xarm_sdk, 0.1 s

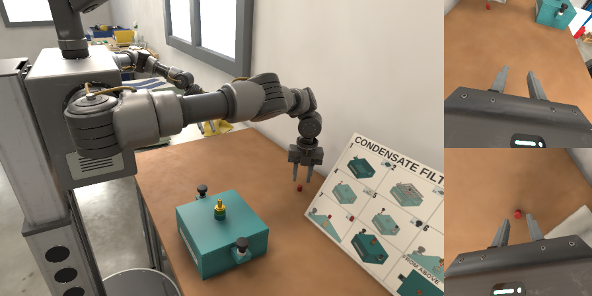R 677 -173 874, 0 0 -100, 81 -58 0, 36. L 488 240 921, -2 -85 -53, -100 1 1, 40. Base. Camera 81 -813 1454, 36 80 -48, 91 -41 0
right.set_servo_cartesian([676.9, -172.9, 874.2, -179.8, 0.0, 54.3])
right.set_gripper_position(276)
left.set_servo_cartesian([487.7, 240.3, 920.8, 179.1, -58.0, -90.0])
left.set_gripper_position(309)
base.move(0.0, 0.0, 0.0)

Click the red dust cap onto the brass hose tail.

right.set_servo_cartesian([677.0, -172.7, 873.3, -179.8, 0.0, 54.3])
left.set_servo_cartesian([487.8, 240.3, 919.8, 179.0, -58.0, -89.9])
